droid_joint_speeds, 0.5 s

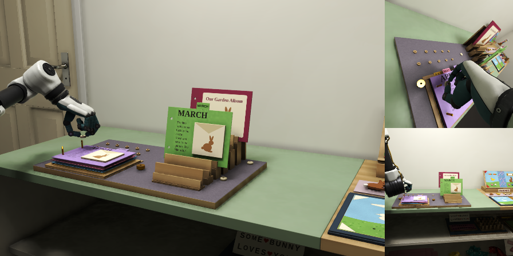R joints -7 14 105 -21 -84 70, 356 -393 82, 0 0 -100, 40 -92 0, 4, tips 18 32 106, 18 60 108, 6 43 68, -10 41 61, -22 40 55. Torso joints 432. Base. Camera -805 -976 400, 95 20 -23, 20 -98 -1

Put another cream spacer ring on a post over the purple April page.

[0.00, -0.03, 0.00, -0.03, 0.00, -0.01, 0.98, 0.000, 0.000, 0.000, 0.000, 0.000, 0.000, 0.000, 0.000, 0.000, 0.000, 0.000, 0.000, 0.000, 0.000, 0.000, 0.000, 0.000, 0.000, 0.000]
